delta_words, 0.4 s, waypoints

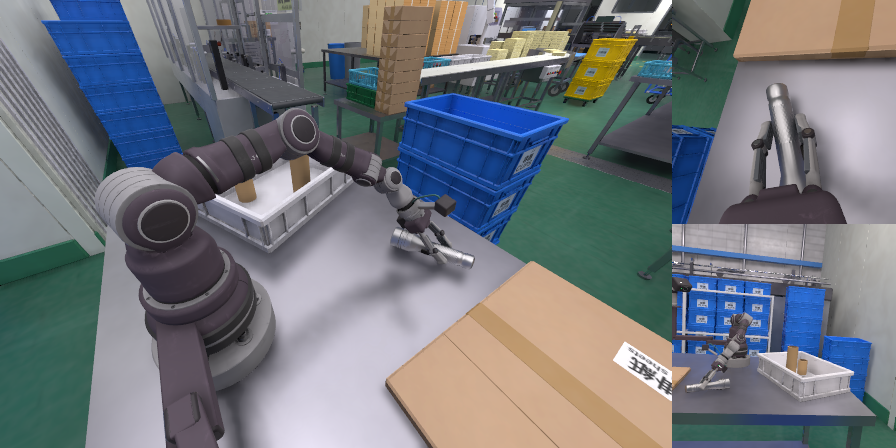R 217 361 357, 66 73 -21, -50 20 -84, 29. Camera 1197, 0 64 77, 100 0 0

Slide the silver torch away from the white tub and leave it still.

R right 25 down 1 away 17 ccw 9 close 11
